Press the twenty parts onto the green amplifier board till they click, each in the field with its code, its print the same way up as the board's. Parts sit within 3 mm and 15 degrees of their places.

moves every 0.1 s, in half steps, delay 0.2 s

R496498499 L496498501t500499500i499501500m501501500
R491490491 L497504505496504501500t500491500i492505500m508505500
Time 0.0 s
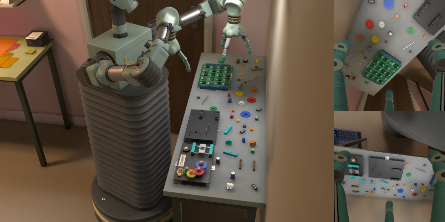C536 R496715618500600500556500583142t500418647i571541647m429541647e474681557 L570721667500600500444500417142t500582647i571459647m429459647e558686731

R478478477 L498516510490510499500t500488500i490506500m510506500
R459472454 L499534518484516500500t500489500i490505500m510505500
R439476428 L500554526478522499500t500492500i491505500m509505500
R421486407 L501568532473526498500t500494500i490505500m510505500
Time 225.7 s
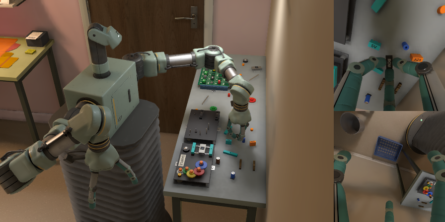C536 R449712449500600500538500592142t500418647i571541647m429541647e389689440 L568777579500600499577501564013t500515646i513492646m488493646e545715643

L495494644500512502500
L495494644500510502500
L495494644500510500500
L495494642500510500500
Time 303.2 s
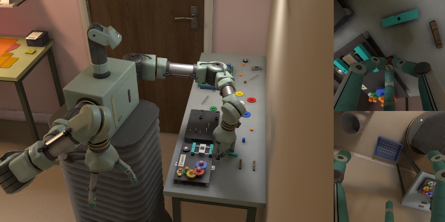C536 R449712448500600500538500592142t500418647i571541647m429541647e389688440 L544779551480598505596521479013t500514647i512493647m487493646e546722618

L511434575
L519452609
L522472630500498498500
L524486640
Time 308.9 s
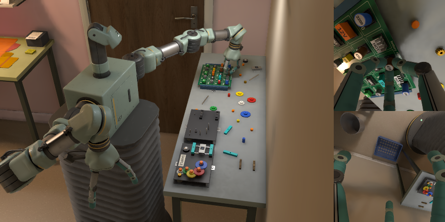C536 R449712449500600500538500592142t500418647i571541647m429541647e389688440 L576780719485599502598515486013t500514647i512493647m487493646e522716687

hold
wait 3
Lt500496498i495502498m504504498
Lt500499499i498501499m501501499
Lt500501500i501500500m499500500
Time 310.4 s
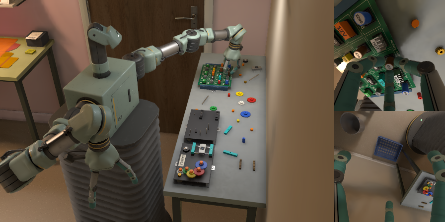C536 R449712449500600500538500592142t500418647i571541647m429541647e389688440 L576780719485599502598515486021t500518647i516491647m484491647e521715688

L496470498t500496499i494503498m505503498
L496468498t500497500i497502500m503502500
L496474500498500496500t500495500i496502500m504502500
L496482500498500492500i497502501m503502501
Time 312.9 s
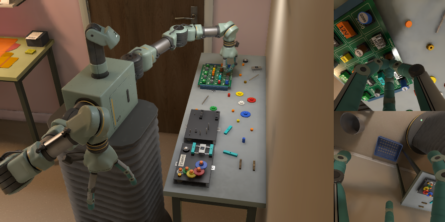C536 R448712448500600500538500592142t500418647i571541647m429541647e389688440 L575777719502600501599498486000t500507647i506496647m494496648e508714699

L498444500504500498500t500519501i519489501m481489500
L494412498508500492500t500535500i528484500m471483500
L492392496515500487500t500530500i530483500m470483500
L492378496519500483500t500521498
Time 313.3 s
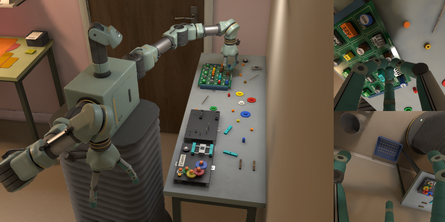C536 R449712449500600500538500592142t500418647i571541647m429541647e389688440 L576772719501600501599499486017t500517648i514492647m486492647e507713700

L494372498521500481500t500509499
L494370498523500481500
L490374495521500483500
L488404493517500487500
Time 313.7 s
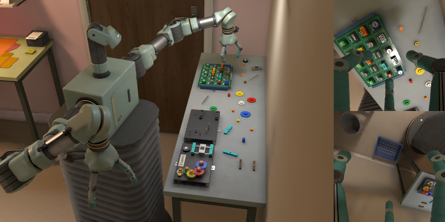C536 R449712449500600500538500592142t500418647i571541647m429541647e389688440 L575750719512598513598490485073t500544647i538478647m461478647e500710704

L488440495
L490470495506500496500
L492482498
L492484498502500496500
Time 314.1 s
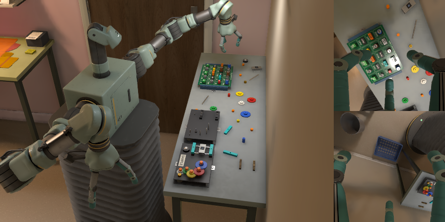C536 R449712449500600500538500592142t500418647i571541647m429541647e389688440 L574738718518596520598485484074t500544647i539478647m461478647e499709705

L492484498502500496500
L490484495
L490482495504500498500
L490482495
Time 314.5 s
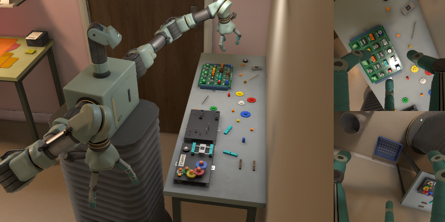C536 R449712449500600500538500592142t500418647i571541647m429541647e389688440 L573736718519596522597484484074t500544647i539478647m461478647e498709705

L492482498504500498500
L492482498
L492484498502500496500
L492486498
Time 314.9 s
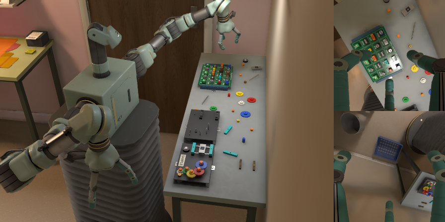C536 R449712449500600500538500592142t500418647i571541647m429541647e389688440 L572734717520595524597483484074t500544647i539478647m461478647e497709706

L492490498
L494492498
hold
hold
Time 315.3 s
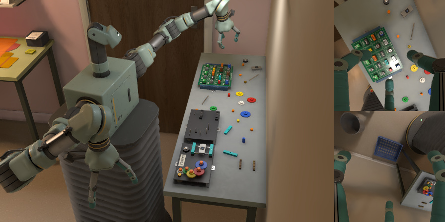C536 R449712449500600500538500592142t500418647i571541647m429541647e389688440 L571732717522595524597482484074t500544647i539478647m461478647e496708706

hold
hold
hold
hold
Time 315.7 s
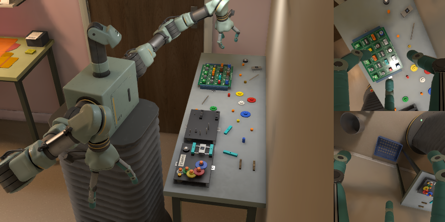C536 R449712449500600500538500592142t500418647i571541647m429541647e389688440 L571732717522595524597482484074t500544647i539478647m461478647e496708706

hold
hold
hold
hold
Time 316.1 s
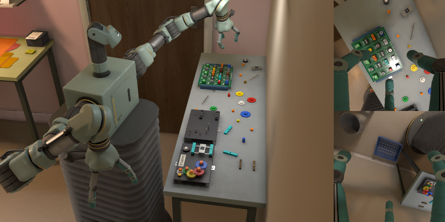C536 R449712449500600500538500592142t500418647i571541647m429541647e389688440 L571732717522595524597482484074t500544647i539478647m461478647e496708706

hold
hold
hold
hold
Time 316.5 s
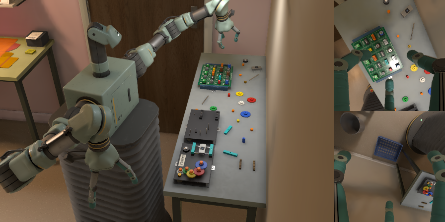C536 R449712449500600500538500592142t500418647i571541647m429541647e389688440 L571732717522595524597482484074t500544647i539478647m461478647e496708706

done
